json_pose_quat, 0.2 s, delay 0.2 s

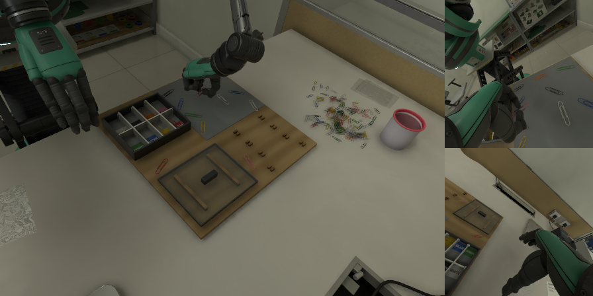R 430 9 207, 0 0 -100, 100 0 0, 96, tips 15 -12 123, 21 106 124, 4 106 125, -13 107 122, -28 104 102. L 398 324 65, -2 0 -100, 95 31 -2, 0, tips 18 -34 107, 19 -55 109, 6 -43 67, -10 -40 60, -21 -40 54. Camera 892 -104 609, -43 49 -75, 64 76 13
{"right": {"position": [0.430, 0.009, 0.207], "rotation": [0.001, -0.707, -0.707, 0.000], "gripper": 0.096, "thumb": [0.015, -0.012, 0.123], "index": [0.021, 0.106, 0.124], "middle": [0.004, 0.106, 0.125], "ring": [-0.013, 0.107, 0.122], "little": [-0.028, 0.104, 0.102]}, "left": {"position": [0.398, 0.324, 0.065], "rotation": [0.009, -0.585, -0.811, 0.008], "gripper": 0.000, "thumb": [0.018, -0.034, 0.107], "index": [0.019, -0.055, 0.109], "middle": [0.006, -0.043, 0.067], "ring": [-0.010, -0.040, 0.060], "little": [-0.021, -0.040, 0.054]}}

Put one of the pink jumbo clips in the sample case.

{"right": {"position": [0.431, 0.009, 0.207]}, "left": {"position": [0.372, 0.269, 0.080], "rotation": [0.003, -0.260, -0.966, 0.015], "thumb": [0.018, -0.040, 0.103], "index": [0.020, -0.048, 0.105], "middle": [0.006, -0.043, 0.065], "ring": [-0.010, -0.041, 0.058], "little": [-0.021, -0.041, 0.052]}}
